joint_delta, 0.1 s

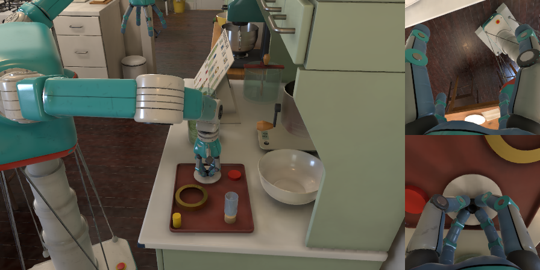R joints 86 63 -105 98 96 -59 -63, 468 -316 884, 0 -1 -100, -37 93 -1, 14, tips 0 -14 122, 14 0 123, 0 14 123, -14 0 122. L joints 119 45 -79 87 -58 98 -21, 420 91 1231, 0 0 -100, 0 -100 0, 126, tips 0 73 123, 73 0 123, 0 -73 123, -73 0 123. Torso joints 474. Base. Camera 116 -1025 1530, 36 76 -54, 91 -43 0

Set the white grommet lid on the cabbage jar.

R510502496503507498499486t500508495i486500492m500487493r512500494 B500500500
